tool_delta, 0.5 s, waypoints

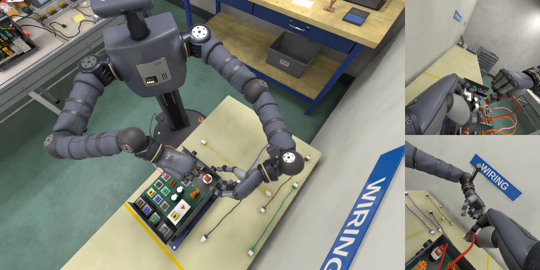R -71 594 154, 33 93 -15, 85 -36 -38, 0, tips 15 41 126, 16 55 126, 7 45 63, -10 43 56, -22 42 51. L -3 595 130, -85 40 34, 37 1 93, 32, tips 15 -14 124, 15 -80 126, 6 -44 74, -10 -40 66, -22 -39 59. Base. Camera 862, -7 90 43, 100 8 0

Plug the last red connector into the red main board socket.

R495445493510498508500t501516495i502486495m500500500r500500500l500500500 L501547501493462509501t500500500i500500500m500500499r500500500l500500500 B500500500
